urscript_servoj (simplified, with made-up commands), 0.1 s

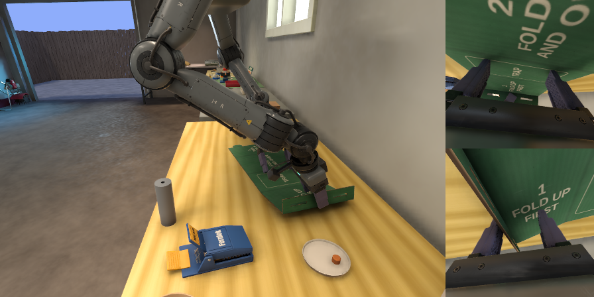R joints -39 -10 16 106 -22 -42 0, 242 -255 47, 42 11 -90, -3 99 11, 59. L joints 21 28 -88 82 -16 -9 18, 234 -34 21, 2 -68 -73, 100 3 0, 94. Torso joints 752. Base. Camera -129 -748 447, 19 89 -40, 98 -22 -3
right: servoj([-0.6765, -0.1698, 0.2809, 1.8418, -0.3813, -0.7293, -0.0072])
right: rq_move(94)
left: servoj([0.3697, 0.4944, -1.5440, 1.4302, -0.2742, -0.1490, 0.3157])
left: rq_move(0)
set_torso([0.752])
set_base([0.000, 0.000, 0.0000])

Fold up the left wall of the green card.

right: servoj([-0.7236, -0.1491, 0.2481, 1.9561, -0.4385, -0.7891, 0.1069])
right: rq_move(98)
left: servoj([0.3826, 0.4789, -1.5723, 1.3992, -0.2607, -0.1464, 0.3282])
set_base([0.000, 0.000, 0.0002])
